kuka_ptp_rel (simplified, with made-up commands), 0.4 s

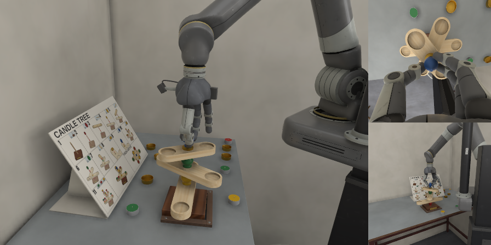R joints -58 19 4 110 -17 59 109, 302 430 247, 0 0 -100, 46 -89 0, 22, tips 0 -21 175, 30 16 177, 0 25 178, -30 95 176. Torso joints 784. Base. Camera -168 933 544, 66 -66 -34, -70 -71 3

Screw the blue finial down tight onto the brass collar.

PTP_REL {A1 -0.03, A2 0.11, A3 0.02, A4 -0.12, A5 -0.05, A6 0.04, A7 0.06}
GRIP(138.2)
SET_thumb({thumb_x 0.0, thumb_y -86.7, thumb_z 10.6})
SET_index({index_x 0.0, index_y 81.0, index_z 6.8})
SET_middle({middle_x 0.0, middle_y 71.1, middle_z 9.3})
SET_ring({ring_x 0.0, ring_y -3.5, ring_z 1.1})
